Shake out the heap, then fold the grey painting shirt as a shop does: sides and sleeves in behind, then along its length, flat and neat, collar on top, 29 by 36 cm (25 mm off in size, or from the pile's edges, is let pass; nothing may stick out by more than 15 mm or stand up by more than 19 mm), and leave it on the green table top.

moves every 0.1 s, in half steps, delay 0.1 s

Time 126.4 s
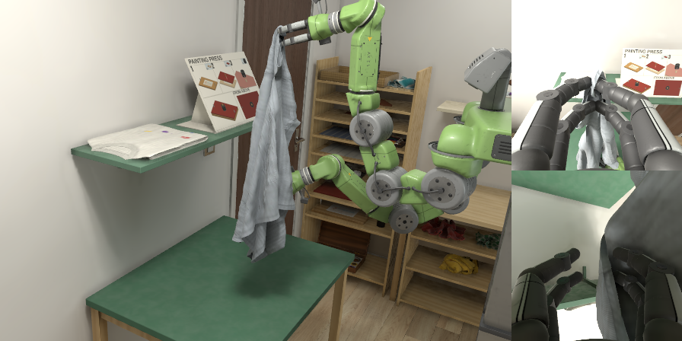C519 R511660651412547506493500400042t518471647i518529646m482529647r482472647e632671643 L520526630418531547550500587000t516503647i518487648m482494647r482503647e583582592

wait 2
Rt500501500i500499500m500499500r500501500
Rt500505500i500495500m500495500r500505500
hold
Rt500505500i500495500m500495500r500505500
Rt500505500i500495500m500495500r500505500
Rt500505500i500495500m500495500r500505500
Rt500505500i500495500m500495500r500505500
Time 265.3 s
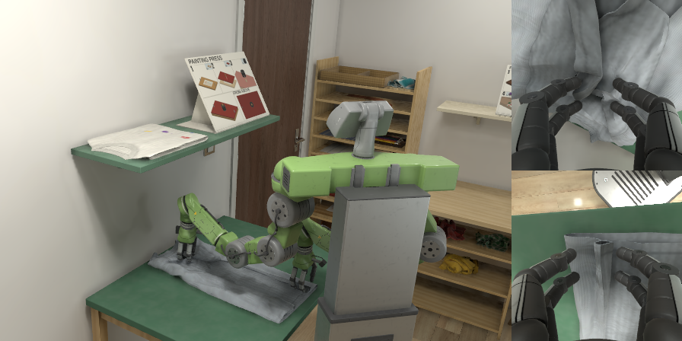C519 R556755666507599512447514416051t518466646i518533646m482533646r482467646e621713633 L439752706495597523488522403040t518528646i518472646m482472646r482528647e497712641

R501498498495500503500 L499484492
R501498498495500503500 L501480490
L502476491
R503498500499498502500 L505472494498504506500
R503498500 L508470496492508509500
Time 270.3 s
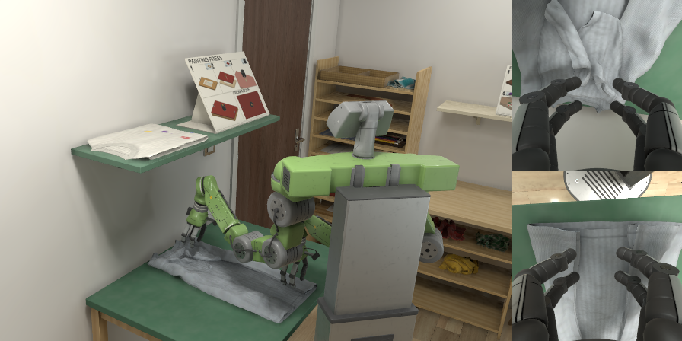C519 R544745654498600497447497415051t518466646i518533646m482533646r482467646e615709634 L444734702478597508466500406040t518528646i518472646m482472646r482528647e502707644

L506508518485494493500t500514500i500486500m500487500r500514500
L508512525485494493500t500512500i500488500m500488500
L508514530485494493500
L508518530487494494500
L510520529487494494500
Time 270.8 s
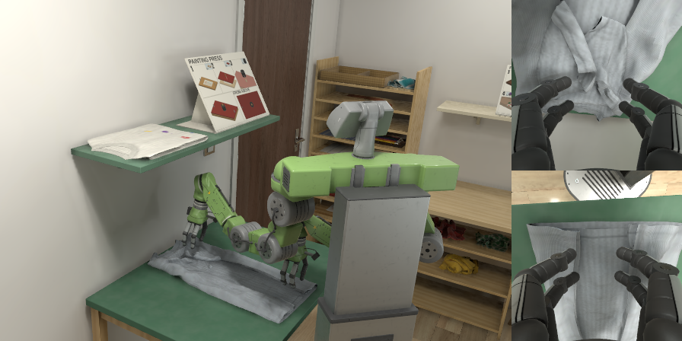C519 R544745654498600497447497415051t518466646i518533646m482533646r482467646e615709634 L446738708484599493471489405069t518543647i518458646m482458646r482542647e499700654

L508522528488494493500
L505520522488494493500
L504520514487496494500
L503522505493498496500
L501526498
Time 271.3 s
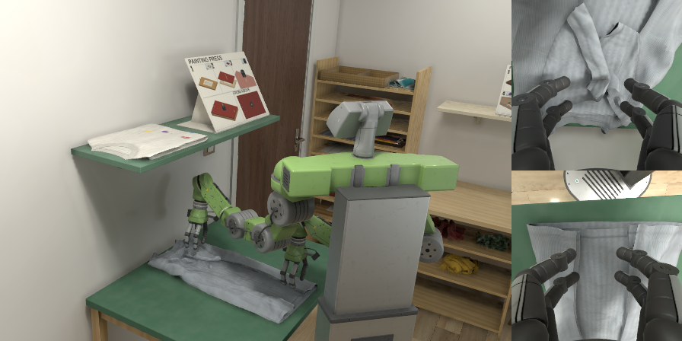C519 R544745654498600497447497415051t518466646i518533646m482533646r482467646e615709634 L447743714491598482474480406070t518543647i518457646m482457646r482542647e496694662

L499528494
L501528493
L499524492
L499516492
L498506490
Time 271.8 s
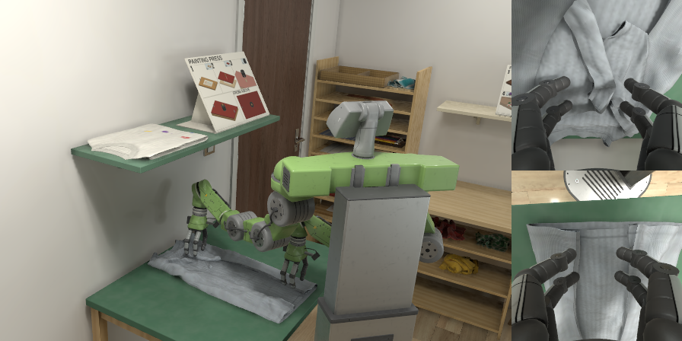C519 R544745654498600497447497415051t518466646i518533646m482533646r482467646e615709634 L446751713491598481475479406070t518543647i518457646m482457646r482542647e496697661

L499500489
L498498483
L497498479
L495496475
L495496472
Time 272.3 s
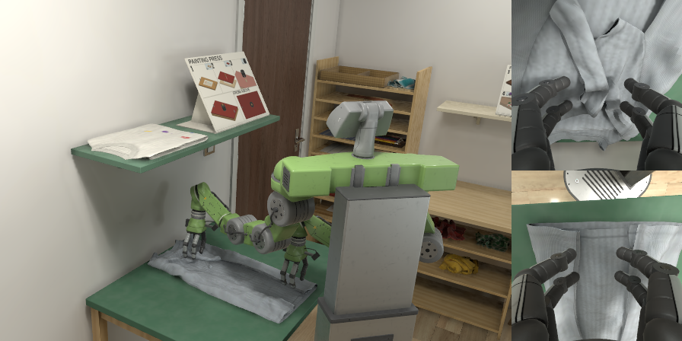C519 R544745654498600497447497415051t518466646i518533646m482533646r482467646e615709634 L445752709491598481474480406070t518543647i518457646m482457646r482542647e496700658

L493498471
L493498468
L491498467
L493498465
L493498465
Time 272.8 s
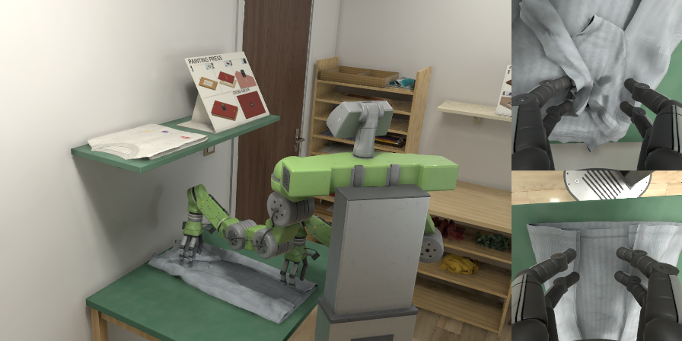C519 R544745654498600497447497415051t518466646i518533646m482533646r482467646e615709634 L442752701491598481475480405070t518543647i518457646m482457646r482542647e496703652

L494498464
L491498464
L493496465
L493498468
L494498469
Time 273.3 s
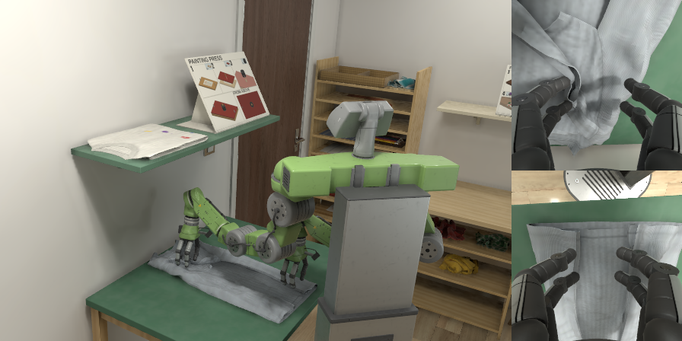C519 R544745654498600497447497415051t518466646i518533646m482533646r482467646e615709634 L440752692491598481474480406070t518543647i518457646m482457646r482542647e497705647

L495496472
L496496473
L498496477
L500498482
L500498487
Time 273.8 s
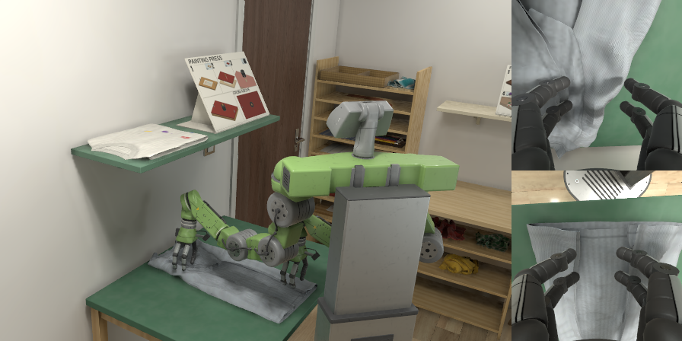C519 R544745654498600497447497415051t518466646i518533646m482533646r482467646e615709634 L439752685491598481474480406070t518543647i518457646m482457646r482542647e497707643

L502498491
L507488495505504504500
L513478497510508506500
L518466500512510507500
L520458501510508506500
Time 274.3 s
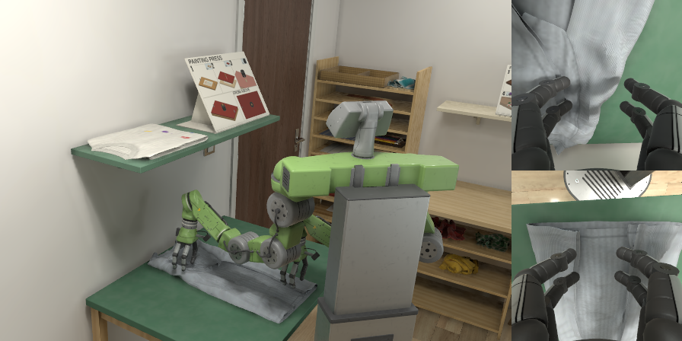C519 R544745654498600497447497415051t518466646i518533646m482533646r482467646e615709634 L440749684488598486471483406070t518543647i518457646m482457646r482542647e501708640

L522454502512508505500
L520456504512510505500
L516464503512510507500
L512474502510508506500
L508486499507506504500
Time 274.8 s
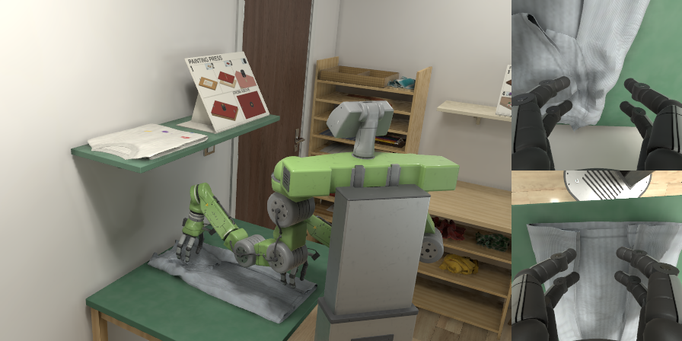C519 R544745654498600497447497415051t518466646i518533646m482533646r482467646e615709635 L444739685482598497465491407070t518543647i518457646m482457646r482542647e505708636

L504494498
hold
hold
R502498504502494501500t500503500i500498500m500498500r500502500 L504498501500514500500t500497500i500503500m500503500r500497500
R505498512503490503500t500508500i500492500m500492500r500508500 L507496504500526500500t500491500i500509500m500509500r500492500
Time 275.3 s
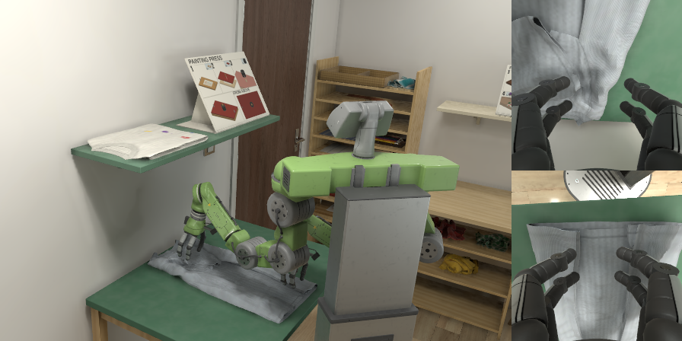C519 R544745654498600497447497415051t518466646i518533646m482533646r482467646e615709635 L444738686480598501463493408070t518543647i518457646m482457646r482542647e506709635

R509498520503488503500t500512500i500489500m500488500r500511500 L512496507500532500500t500488500i500512500m500512500r500488500
R511496530503486503500t500512500i500489500m500488500r500511500 L515494510500534500500t500496500i500503500m500503500r500497500
R513494544503486503500t500512500i500489500m500488500r500511500 L520494514500534500500t500491498i500513498m500513498r500486497
R515494554504488501500t500505500i500490500m500495500r500509500 L524494518500532500500t500498500i500502500m500502500r500497500
R517494561506488502500t500504500i500496500m500495500r500504500 L527492520500532500500t500495499i500507499m500507499r500493498
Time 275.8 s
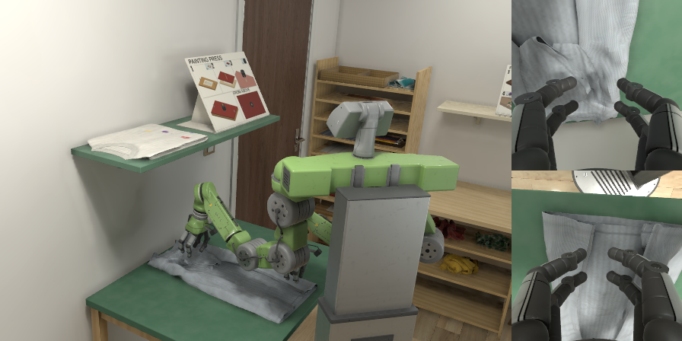C519 R546744663496600499458498409020t518483647i518519646m482518647r482481646e616708636 L448737689481598507436493423044t518530646i518470646m482470646r482529646e507711635

R519494565505488504500t501500500m500499500 L530492523500534500500t500484496i500522493m500522493r500478493
R522492570505486504500t500507498i500492497m500490497r500509497 L535492527500534500500t500497500i500505500m500505500r500495500
R522492573504486501500t500501500i500498500m500498500r500502500 L535490527500532500500t500504502i500494502m500494502r500507502
R524492577504488501500t500506498i500492497m500492497r500508497 L537490531500532500500
R523490576506488502500t500498501i500502502m500503502r500498502 L537490531500532500500
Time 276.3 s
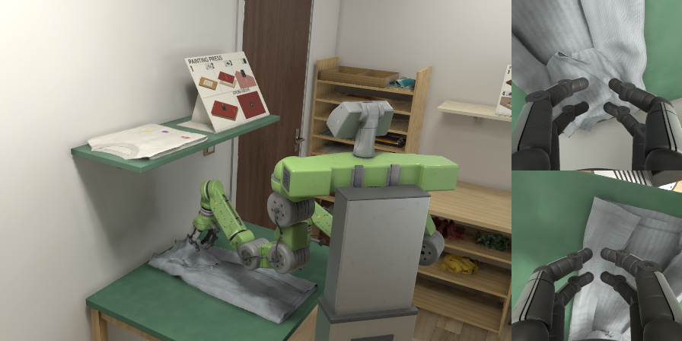C519 R551743679494600502468500405008t518488646i518512645m482511645r482488645e615707639 L455735695484598511418493444030t518525646i518479645m482479645r482521645e509710636

R523490576506488502500m500503501 L540490533501534498500
R525490573505488504500r500496502 L541490532501534498500
R523490569505486504500 L541490532500532500500
R524490565506486502500 L541490532500532500500
R526490563507488498500 L541490532500534500500
